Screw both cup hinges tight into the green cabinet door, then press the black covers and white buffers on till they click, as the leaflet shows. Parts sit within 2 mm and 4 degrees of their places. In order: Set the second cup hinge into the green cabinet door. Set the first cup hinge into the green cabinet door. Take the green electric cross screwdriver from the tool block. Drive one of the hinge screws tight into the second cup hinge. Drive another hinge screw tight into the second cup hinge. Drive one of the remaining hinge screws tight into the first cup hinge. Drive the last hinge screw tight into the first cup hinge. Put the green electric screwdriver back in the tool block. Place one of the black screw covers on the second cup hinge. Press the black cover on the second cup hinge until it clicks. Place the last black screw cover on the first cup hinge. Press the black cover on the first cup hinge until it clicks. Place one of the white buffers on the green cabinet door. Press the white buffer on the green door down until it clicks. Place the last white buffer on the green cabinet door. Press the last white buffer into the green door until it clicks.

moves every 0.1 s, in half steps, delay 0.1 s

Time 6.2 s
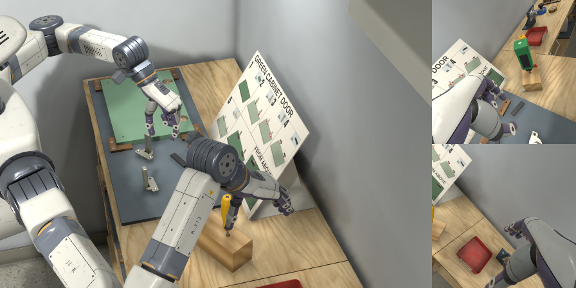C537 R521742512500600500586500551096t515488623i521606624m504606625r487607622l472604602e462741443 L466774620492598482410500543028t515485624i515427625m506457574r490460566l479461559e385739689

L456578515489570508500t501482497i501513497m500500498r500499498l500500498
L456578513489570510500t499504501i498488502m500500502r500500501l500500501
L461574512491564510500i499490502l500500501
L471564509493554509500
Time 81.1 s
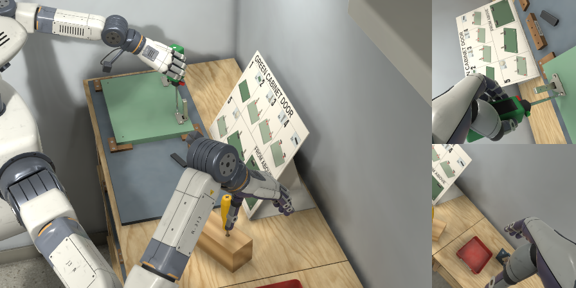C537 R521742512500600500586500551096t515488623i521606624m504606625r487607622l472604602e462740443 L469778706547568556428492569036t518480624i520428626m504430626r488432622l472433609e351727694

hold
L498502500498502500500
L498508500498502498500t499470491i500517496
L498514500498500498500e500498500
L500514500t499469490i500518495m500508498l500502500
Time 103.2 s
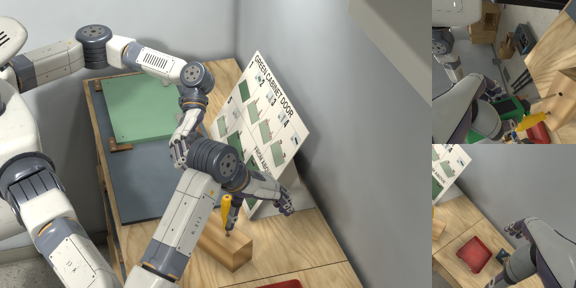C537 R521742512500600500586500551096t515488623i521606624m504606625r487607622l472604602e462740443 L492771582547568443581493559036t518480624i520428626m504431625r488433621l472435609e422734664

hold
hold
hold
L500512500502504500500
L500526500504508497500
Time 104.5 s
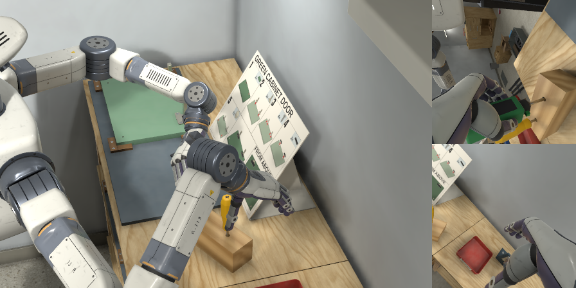C537 R521742512500600500586500551096t515488623i521606624m504606625r487607622l472604602e462740443 L492786582546568443583491556036t518480624i520428626m504430625r488433621l472435609e423742662

L498518500
Lt497468490i501518495m501507498
hold
hold
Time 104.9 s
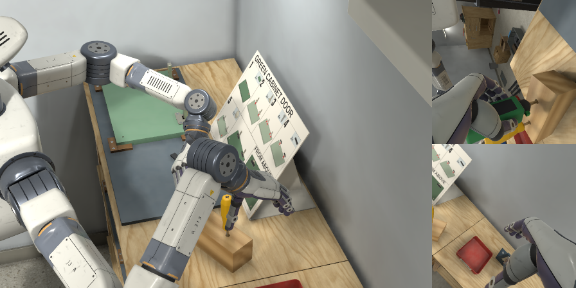C537 R521742512500600500586500551096t515488623i521606624m504606625r487607622l472604602e462740443 L492790582546568443582491556036t518480624i520428626m504430625r488433621l472435609e422745662

L500500500t498483496i500509498m500504499r500502500
Lt501500500i499500500m499500500r500501500
Lt500502500i499498500m499498500r500498500l500498500
Lt500504500i499496500m500496500r500496500l500496500
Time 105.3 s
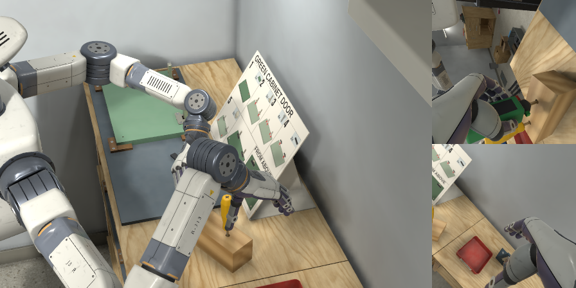C537 R521742512500600500586500551096t515488623i521606624m504606625r487607622l472604602e462740443 L492790582546568443582491556038t518482624i520427626m504430626r488432622l472434609e422745662

Lt499508500i500490500m500489500r500486500l500485500
Lt498520499i501478499m500479499r500482501l499478500
Lt498517500i501482500m500481500r500478500l499476498
Lt498511500l500485497
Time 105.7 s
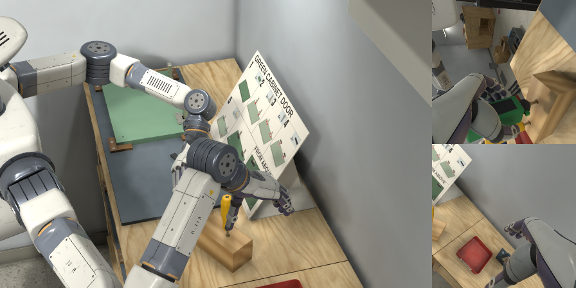C537 R521742512500600500586500551096t515488623i521606624m504606625r487607622l472604602e462740443 L492790582546568443582490556074t517498624i520408626m503410625r488413623l472411609e422745662

Lm501495500
Lt499500500l501497499
Li500501500l501500500
hold
Ll499500500
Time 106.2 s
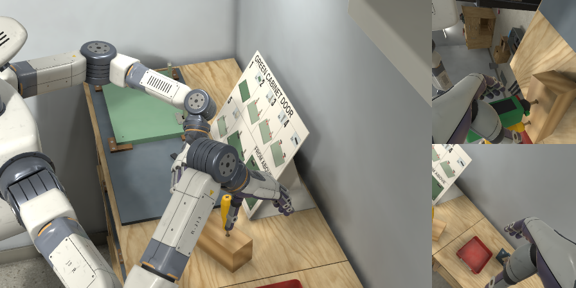C537 R521742512500600500586500551096t515488623i521606624m504606625r487607622l472604602e462740443 L492790582546568443582491556080t515501624i521406626m504406625r488405622l472404607e422745662

Ll499499500
hold
L498498500
L497494505
L492486511
L487480518e487484518
L482474523e485476523
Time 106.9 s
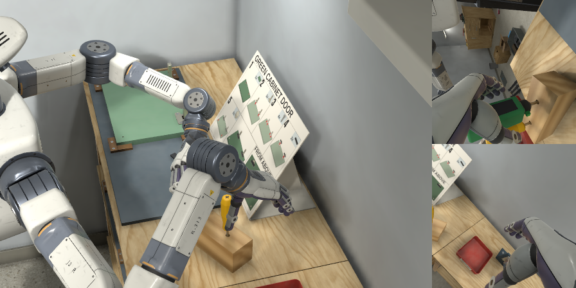C537 R521742512500600500586500551096t515488623i521606624m504606625r487607622l472604602e462740443 L491789584546568443583490556080t515501624i521406626m504406625r488405622l472405607e421743664

L478470526e482478525
L476468528
L482458523503494504500
L488448516510484511500
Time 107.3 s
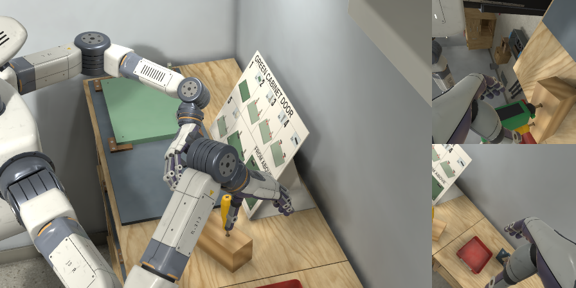C537 R521742512500600500586500551096t515488623i521606624m504606625r487607622l472604602e462740443 L487784588547568443582490556080t515501624i521406626m504406625r488405622l472405607e418740668

L495444517517472516500
L498452535520464521500e484428515
L497482555521458527500
L497522571522452533500
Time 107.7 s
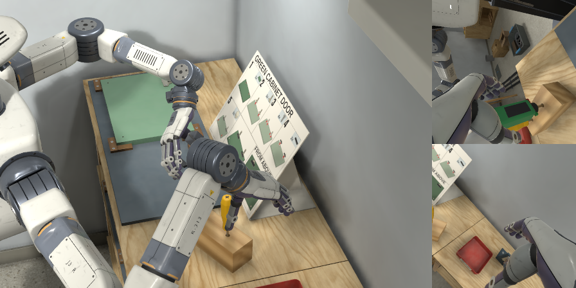C537 R521742512500600500586500551096t515488623i521606624m504606625r487607622l472604602e462741443 L485774594548578460571492570080t515501624i521406626m504406625r488405622l472405607e414727672

L496562576523446539500
L499588569521442543500e496494503
L501602557518440546500e505504495
L505610542512442547500e518518485
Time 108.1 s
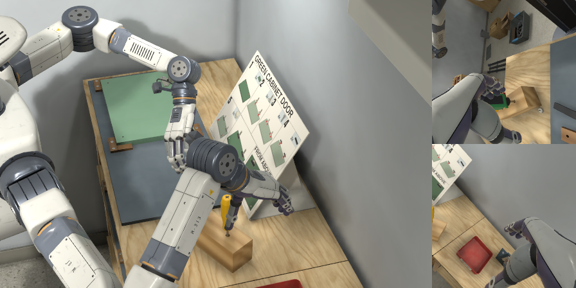C537 R521742512500600500586500551096t515488623i521606624m504606625r487607622l472604602e462740443 L485784608537592484548496588080t515501624i521406626m504406625r488405622l472405607e412725674

L505606530507446543500e525528480
L505598519504452540500
L504578512503462532500
L503560506500472522500
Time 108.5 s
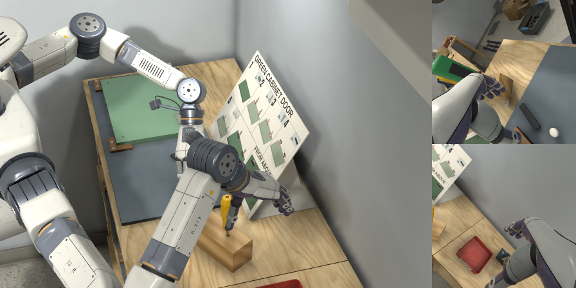C537 R521742512500600500586500551096t515488623i521606624m504606625r487607622l472604602e462740443 L484804615511599499514499599080t515501624i521406626m504406625r488405622l472405607e416730670

L500536502500484512500
hold
L500502500500498502500
hold
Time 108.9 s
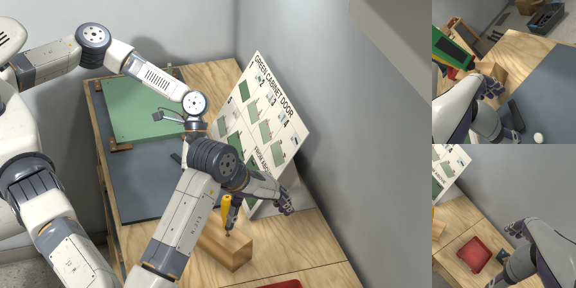C537 R521742512500600500586500551096t515488623i521606624m504606625r487607622l472604602e462740443 L484813616500600500501500600080t515501624i521406626m504406625r488405622l472405607e418735668

hold
hold
Lt500501500i500498500m500506499r500501500
Lt500504500i498494500m500527491r500518497l501507502
L500500500t500508500i496491499m501542474r501543482l504534501
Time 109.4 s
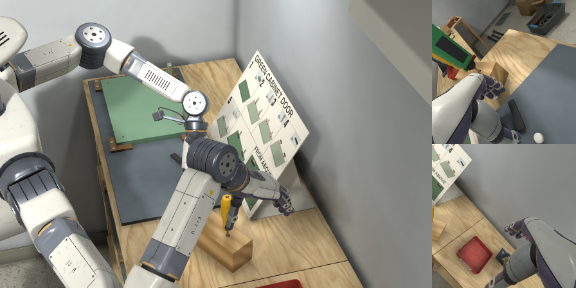C537 R521742512500600500586500551096t515488623i521606624m504606625r487607622l472604602e462740443 L484813616500600500500500600080t515501624i521406626m504407625r488405622l472405607e418735668

Lt500510499i495491498m501541460r502550458l507554480
Lm501524459r502533452l506547456
Lm500510476r501513466l503522454
Lm501502489r501502487l500503472
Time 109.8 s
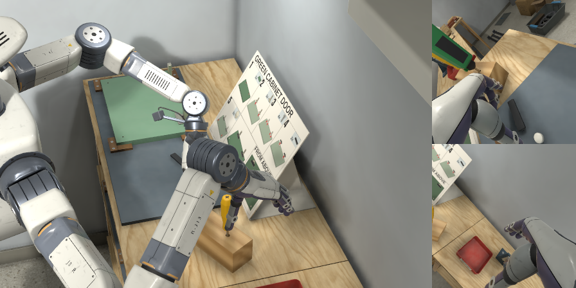C537 R521742512500600500586500551096t515488623i521606624m504606625r487607622l472604602e462740443 L484813616500600500500500600072t515511623i516395624m505454586r489458583l479459589e418735668

Lm500501496r500501496l500498490
L500504500t500491501i500504501r500500496
L500520500498500500500r500500496
L502538500t500491501i500504501
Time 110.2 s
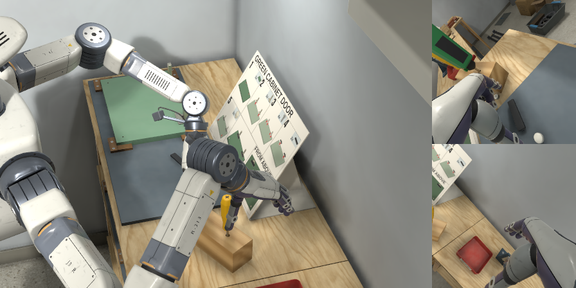C537 R521742512500600500586500551096t515488623i521606624m504606625r487607622l472604602e462740443 L484813616500600500500500600069t515510623i515395624m506457574r490460569l479461560e418735668

L502546502t500494500i500508500e507528491
L500542500498500498500t500494500e505522493
L500526500t500494500i500506500e503510495
Lt500493500i500507500e498508500
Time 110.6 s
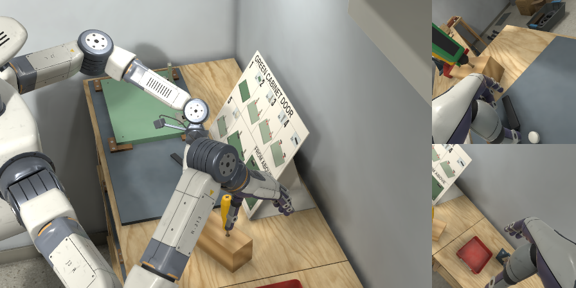C537 R521742512500600500586500551096t515488623i521606624m504606625r487607622l472604602e462740443 L485820616500600499500501600054t515500624i515405625m506457574r490460566l479461560e419740667

Lt500493500i500507500
Lt499493500i499507500
Li500506500
Lt500494500i500506500
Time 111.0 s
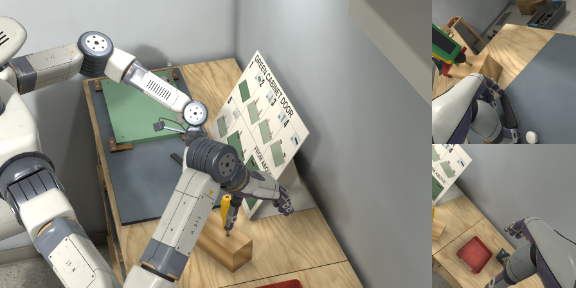C537 R521742512500600500586500551096t515488623i521606624m504606625r487607622l472604602e462740443 L485821616500600498500502600046t515496624i515413625m506457574r490460566l479461560e419741667

Lt500498500i500501500
Lt500491500i500506500r500500499l500500499
Lt501484500i501513500m501500497r500500497l500500497
Lt501479499i501518499l501500497
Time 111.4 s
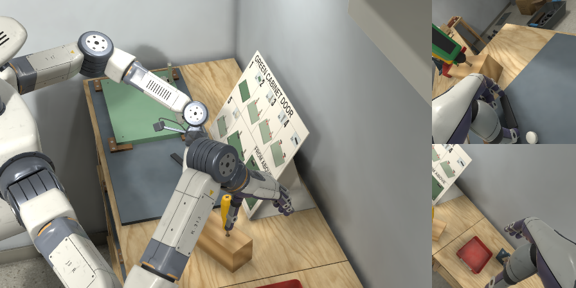C537 R521742512500600500586500551096t515488623i521606624m504606625r487607622l472604602e462740443 L485821616500600498500502600045t515496624i515415625m506457574r490460566l479461560e419741667

Lm500500497r500500497
L500486500t501478499i501518498m500500497r500500497l501499497
L500458500t501479499m500500497
L501434504500494500500m500500497r500500497
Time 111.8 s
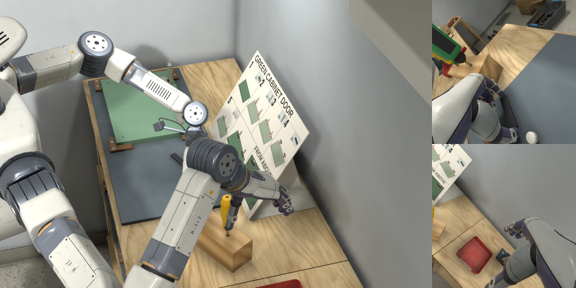C537 R521742512500600500586500551096t515488623i521606624m504606625r487607622l472604602e462740443 L484821616500600498500502600042t515494624i515417625m506457570r490460563l479461556e419741667

L498426511500486500500m500500497r500500497l500500498e482448523
L489432532500470500500e460442539
L482444562500450500500m500500497r500499497l500500498e436440555
L474458589500432500500e410444567
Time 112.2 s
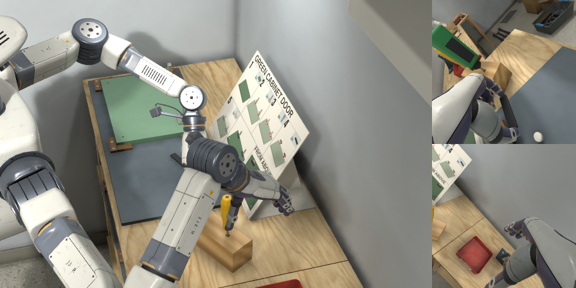C537 R521742512500600500586500551096t515488623i521606624m504606625r487607622l472604602e462740443 L484808618500600499491501600042t515494624i515417625m506457567r490460559l479460553e415731671

L468468604498426500500e397458567
L467474611498422500500m500499498r500499499l500499499e394464560
L468480613500422500500e404456544
L469482610500422500500e410454533
